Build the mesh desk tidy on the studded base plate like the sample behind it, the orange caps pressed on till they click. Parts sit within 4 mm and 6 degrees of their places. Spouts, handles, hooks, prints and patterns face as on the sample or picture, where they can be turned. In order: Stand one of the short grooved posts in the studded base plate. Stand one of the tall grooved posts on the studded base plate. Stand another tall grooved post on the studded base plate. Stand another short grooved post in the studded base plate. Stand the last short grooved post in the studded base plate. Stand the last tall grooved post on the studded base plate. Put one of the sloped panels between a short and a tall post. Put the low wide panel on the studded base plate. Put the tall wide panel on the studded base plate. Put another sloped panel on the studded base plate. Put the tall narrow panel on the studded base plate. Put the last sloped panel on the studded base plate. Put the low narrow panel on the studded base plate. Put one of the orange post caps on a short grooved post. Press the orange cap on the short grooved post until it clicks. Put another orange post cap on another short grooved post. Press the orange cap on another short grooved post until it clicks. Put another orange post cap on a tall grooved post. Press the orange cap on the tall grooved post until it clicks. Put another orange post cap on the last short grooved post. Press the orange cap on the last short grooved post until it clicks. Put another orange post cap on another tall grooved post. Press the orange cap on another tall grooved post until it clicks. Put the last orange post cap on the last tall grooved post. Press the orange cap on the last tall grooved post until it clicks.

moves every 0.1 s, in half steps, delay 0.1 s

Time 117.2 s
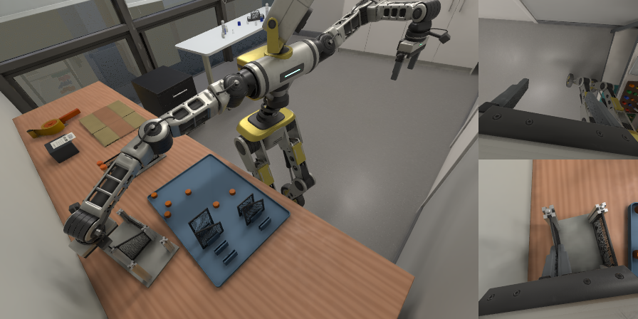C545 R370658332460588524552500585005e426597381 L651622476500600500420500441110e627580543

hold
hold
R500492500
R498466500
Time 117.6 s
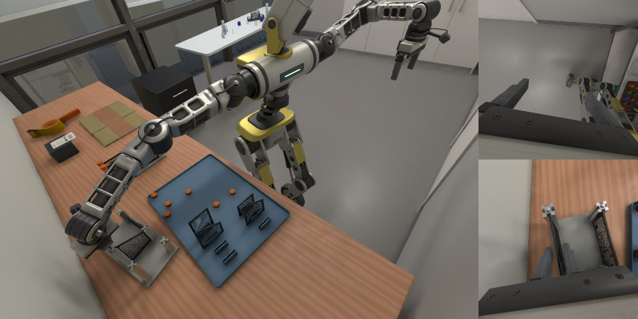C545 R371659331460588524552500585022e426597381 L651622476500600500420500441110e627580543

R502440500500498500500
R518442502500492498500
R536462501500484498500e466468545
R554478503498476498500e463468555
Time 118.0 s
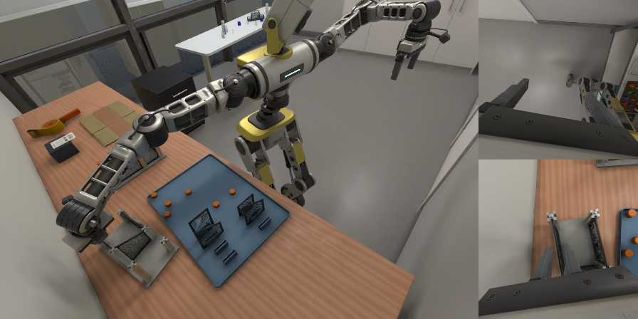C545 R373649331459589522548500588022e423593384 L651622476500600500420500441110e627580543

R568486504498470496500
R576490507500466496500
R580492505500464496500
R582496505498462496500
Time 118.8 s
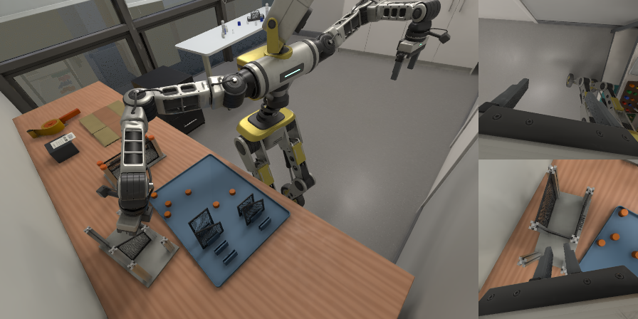C545 R405645333458591500500500600022e414582403 L651622476500600500420500441110e627580543

R582502505502464496500
R582504505502464496500
R582506505502464496500
R584508505501464494500
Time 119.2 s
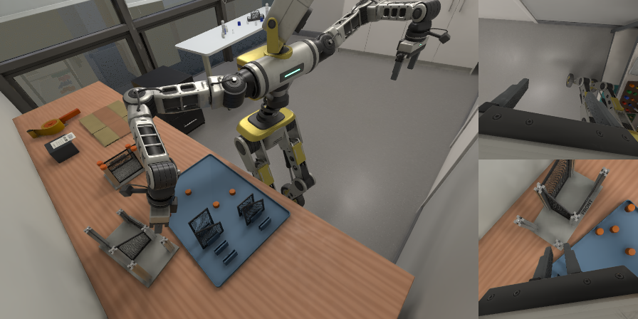C545 R423645334462592489473500596022e413582404 L651622476500600500420500441110e627580543

R584510505501462494500
R584512507502462496500
R582514507502464496500
R574518504502468496500
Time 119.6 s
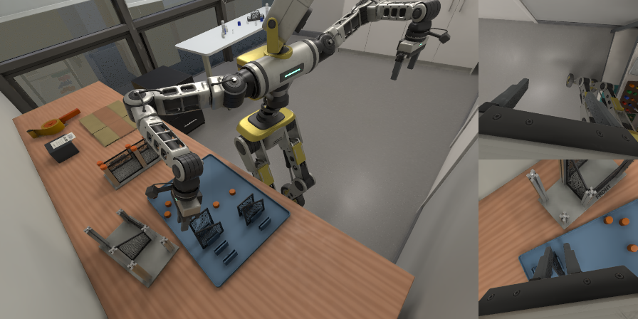C545 R441648336469593481448500585022e414583402 L651622476500600500420500441110e627580543

R564522504502472496500
R550524504502478498500
R536524505502486498500
R520520502500492498500
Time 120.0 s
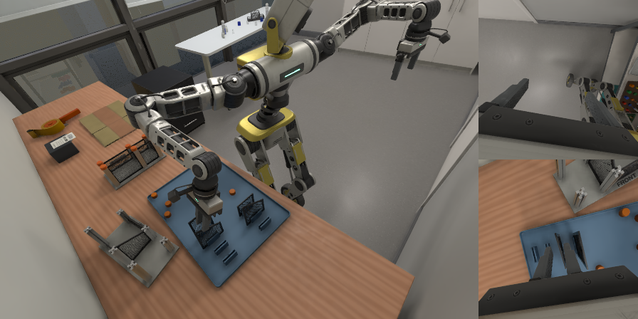C545 R454652337475594477432500574022e416585397 L651622476500600500420500441110e627580543

R506514501500496500500
R500506500
hold
hold
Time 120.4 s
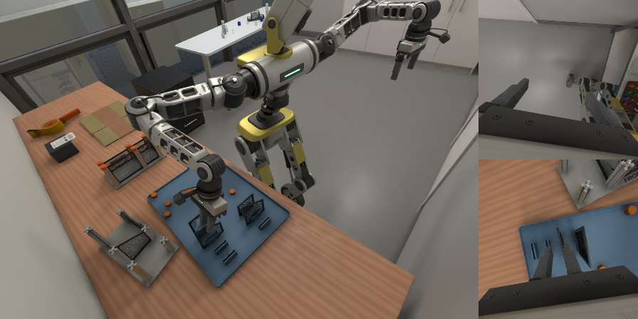C545 R455655337475594476431500572022e416586396 L651622476500600500420500441110e627580543

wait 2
R500514504
R497530506
R497540506
R498542504
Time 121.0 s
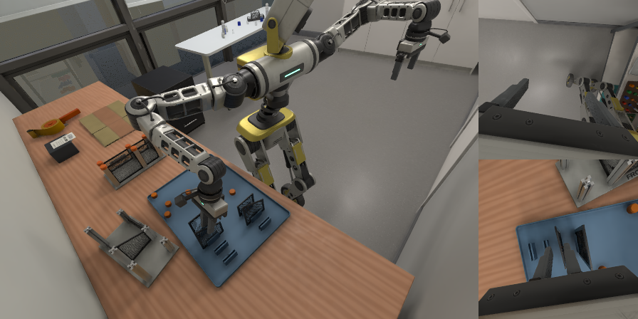C545 R455659337475594476431500572022e416586396 L651622476500600500420500441110e627580543

R500534502
R500522500
R500510500
hold
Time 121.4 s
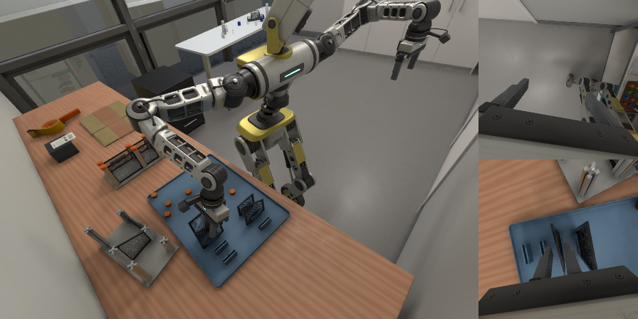C545 R455665338475594476431500572022e417586394 L651622476500600500420500441110e627580543

R500500500
R500500500500500500478
hold
hold
hold
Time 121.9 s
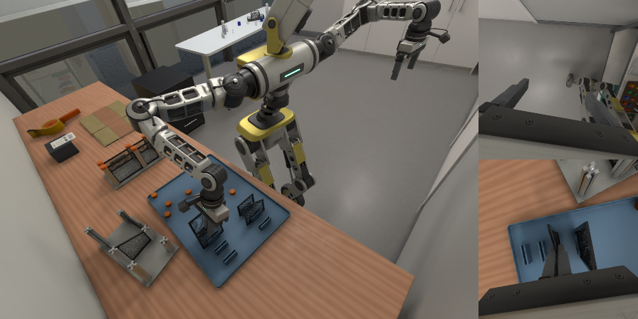C545 R455665338475594476431500572002e417586394 L651622476500600500420500441110e627580543

hold
hold
R502470498e493502511
R500440498
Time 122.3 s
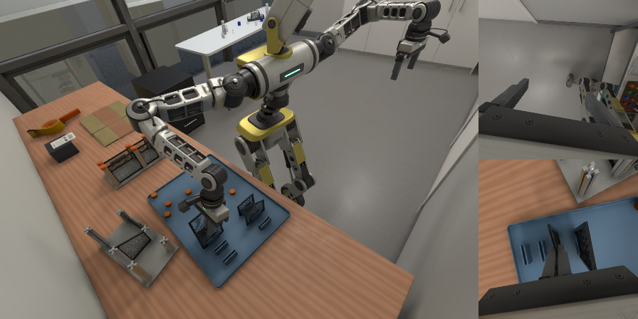C545 R455665338475594477431499572002e417586394 L650622476500600500420500441110e627580543

R498432498
R492436497
R479432492500496500500
R465428485500494500500
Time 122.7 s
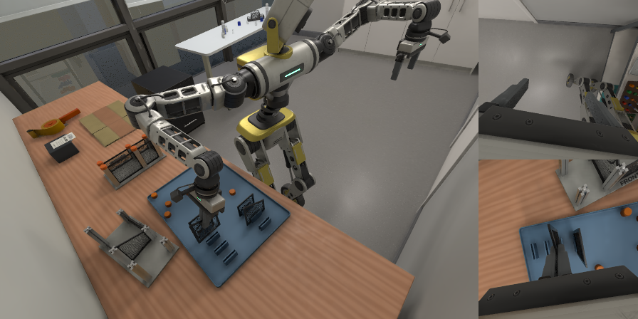C545 R454651337476594476430500572002e415585398 L651622476500600500420500441110e627580543

R448432477500492500500
R434442472500488500500
R425454467500486500500
R419464465500486500500e492500523
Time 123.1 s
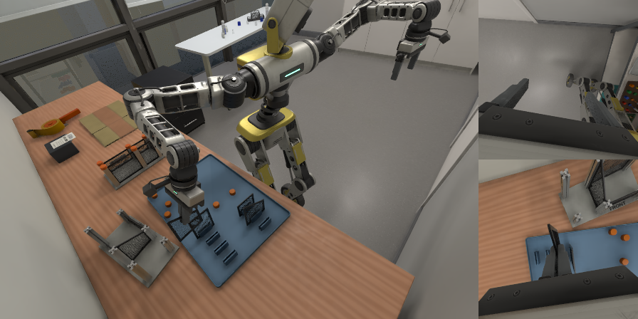C545 R442637332478594474425500566002e413583405 L651622476500600500420500441110e627580543

R415476464500486500500
R413484464500486502500
R421492467498486502500
R432500470498488502500
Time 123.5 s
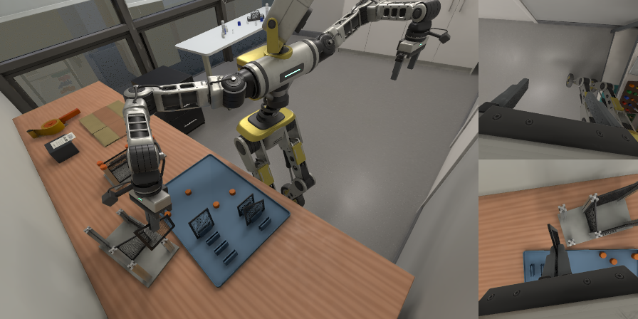C545 R424632325481594472419500558002e412582408 L651622476500600500420500441110e627580543

R446504477500490500500
R461508483500492500500
R479508490
R490506495
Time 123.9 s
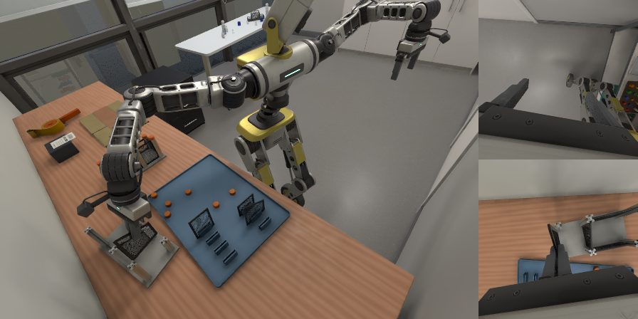C545 R413633320483594471415500552002e412582408 L651622476500600500420500441110e627580543

hold
R500502500
hold
hold
hold
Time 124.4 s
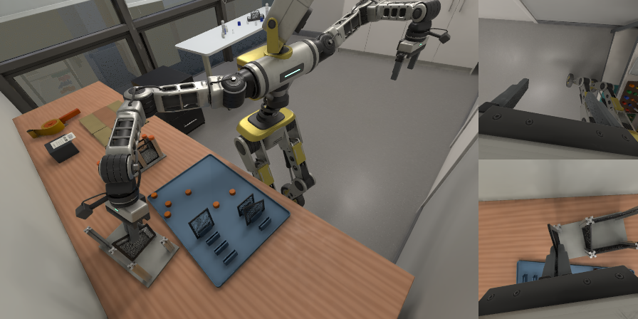C545 R412634320482594471415500552002e412583407 L651622476500600500420500441110e627580543

R498506502500498500500
R496512502
R498512502
R500510500
R500508500502500502500
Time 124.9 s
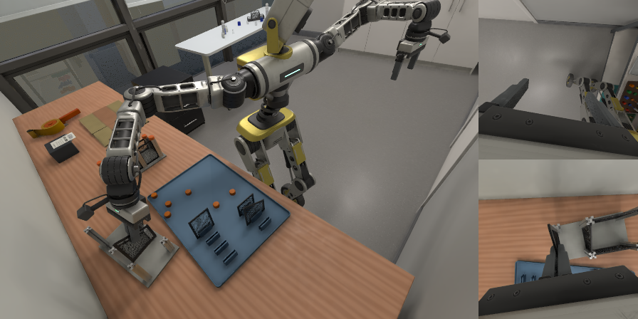C545 R412636320483594470414501552002e412583408 L650622476500600500420500441110e627580543

R500510500
R500512500
R500514500
hold
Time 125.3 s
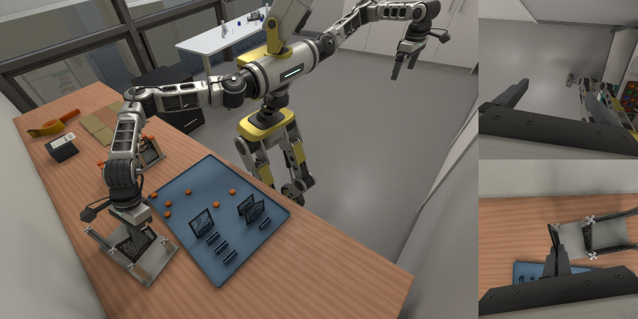C545 R412638320482594471414499552002e412583407 L651622476500600500420500441110e627580543

Re498510502
R500500502
hold
R500504500
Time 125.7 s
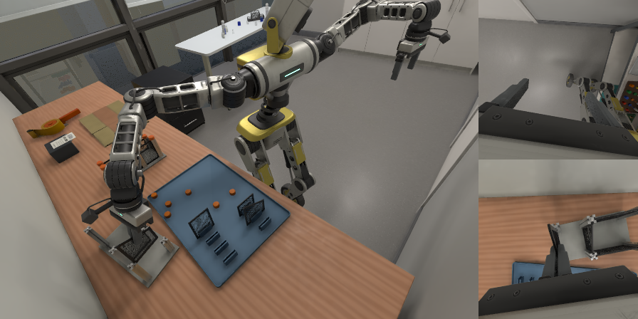C545 R412639320482594471414499552002e412584407 L651622476500600500420500441110e627580543

R500518500
R500536500
R500558500
R500574500
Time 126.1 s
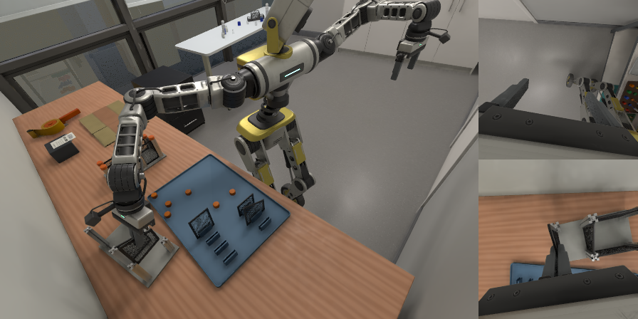C545 R412643320482594471414499552002e412584407 L651622476500600500420500441110e627580543

R500580500
R500576500
R500558502
R500538502
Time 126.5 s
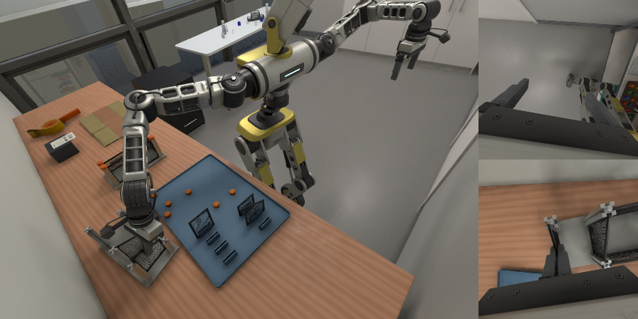C545 R412659320482594471414499552002e413585404 L651622476500600500420500441110e627580543

R500520500
R500508500
hold
hold
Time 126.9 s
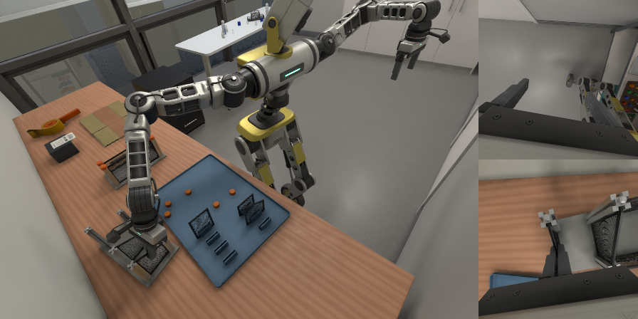C545 R412664320482594471414500552002e413585402 L651622476500600500420500441110e627580543

R500508500500500500520
hold
hold
R500498500
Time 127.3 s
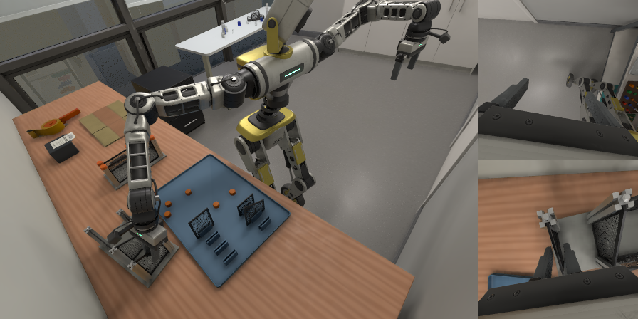C545 R412665320482594471414500552022e413586402 L650622476500600500420500441110e627580543

R500480500
R500450500e495496516
R508438505e492496525
R519448516500504500500
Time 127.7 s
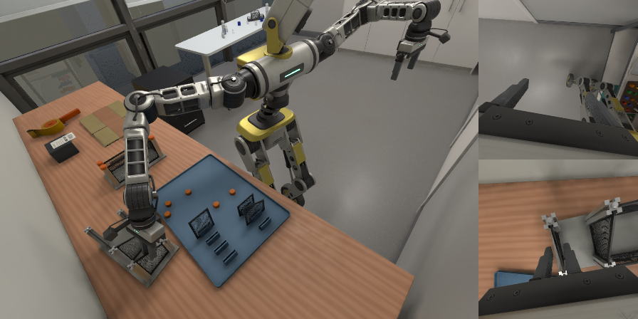C545 R412659320482594471415500552022e413585404 L651622476500600500420500441110e627580543

R536464525500508500500
R551472535500510500500
R564476544500512500500
R570480548502516500500
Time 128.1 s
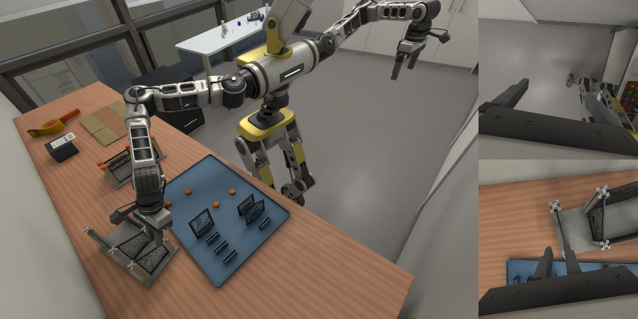C545 R421651326480594472418500557022e411583409 L651622476500600500420500441110e627580543

R572486550502516500500e497498510
R574490551500516500500
R570494546500514498500
R563498542500514498500
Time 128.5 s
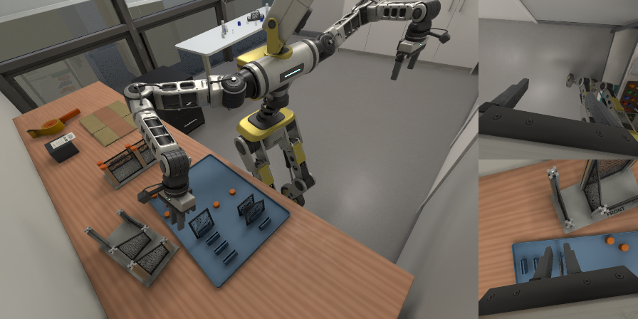C545 R437648337477594474425500566022e411582411 L651622476500600500420500441110e627580543

R551504535502512500500
R540508528502508500500
R526510518
R513510509500502498500
